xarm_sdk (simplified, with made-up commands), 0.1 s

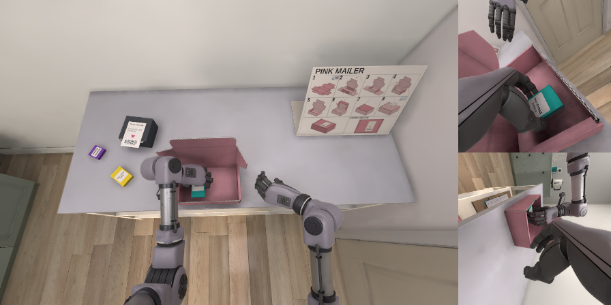R 372 -151 900, 77 7 -64, -5 100 4, 40, tips 15 19 124, 23 74 125, 5 74 125, -13 74 121, -34 75 109. L 387 114 814, -1 0 -100, -1 100 0, 49, tips 15 -12 124, 23 -76 125, 5 -76 125, -13 -76 122, -33 -71 109. Base. Camera 216 -2 1605, 36 -1 -93, -3 -100 0
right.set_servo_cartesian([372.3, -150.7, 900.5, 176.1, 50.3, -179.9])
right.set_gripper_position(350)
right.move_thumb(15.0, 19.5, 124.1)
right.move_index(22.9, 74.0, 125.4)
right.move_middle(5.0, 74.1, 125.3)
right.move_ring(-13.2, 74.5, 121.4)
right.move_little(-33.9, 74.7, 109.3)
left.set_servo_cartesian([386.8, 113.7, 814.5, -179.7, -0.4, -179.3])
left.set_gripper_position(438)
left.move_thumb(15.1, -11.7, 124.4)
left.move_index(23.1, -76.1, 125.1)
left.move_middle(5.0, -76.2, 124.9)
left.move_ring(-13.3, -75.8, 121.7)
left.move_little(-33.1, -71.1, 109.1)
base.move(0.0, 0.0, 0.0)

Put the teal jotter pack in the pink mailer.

right.set_servo_cartesian([372.3, -150.5, 900.4, 176.2, 50.4, -179.8])
right.set_gripper_position(348)
right.move_thumb(15.1, 19.4, 124.1)
right.move_index(23.4, 74.0, 125.3)
right.move_ring(-12.7, 74.5, 121.3)
right.move_little(-33.8, 74.5, 109.3)
left.set_servo_cartesian([387.0, 114.8, 801.5, -180.0, 0.3, -179.6])
left.set_gripper_position(306)
left.move_thumb(16.1, -25.0, 122.7)
left.move_index(22.2, -69.1, 124.1)
left.move_middle(5.0, -72.0, 124.0)
left.move_ring(-13.3, -74.1, 122.1)
left.move_little(-33.5, -70.9, 109.1)
base.move(-0.1, 0.2, 0.0)
